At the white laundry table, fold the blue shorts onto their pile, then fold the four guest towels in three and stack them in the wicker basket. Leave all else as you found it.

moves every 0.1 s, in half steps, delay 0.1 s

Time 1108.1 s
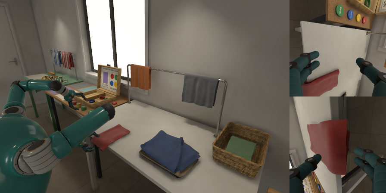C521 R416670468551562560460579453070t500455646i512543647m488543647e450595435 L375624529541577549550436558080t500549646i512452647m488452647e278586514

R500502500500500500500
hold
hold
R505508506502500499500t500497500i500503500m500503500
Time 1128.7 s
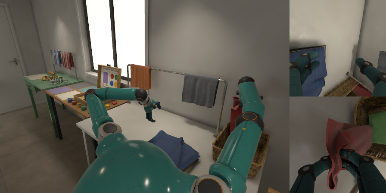C521 R657602477545572553453569445002t500488646i512508647m488506647e601581381 L519625485541577549550436559080t500549646i512452647m488452647e422586470

hold
hold
hold
hold
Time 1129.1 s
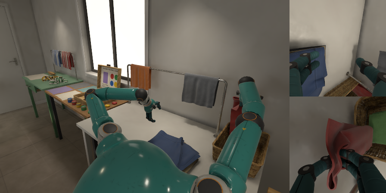C521 R657602477545572553453569445002t500488646i512508647m488506647e601581381 L519625485541577549550436559080t500549646i512452647m488452647e422586470

hold
hold
hold
hold
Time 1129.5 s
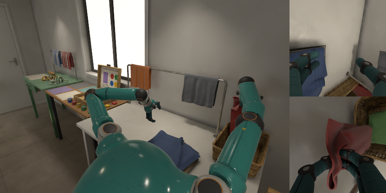C521 R657602477545572553453569445002t500488646i512508647m488506647e601581381 L519625485541577549550436559080t500549646i512452647m488452647e422586470

hold
hold
hold
hold
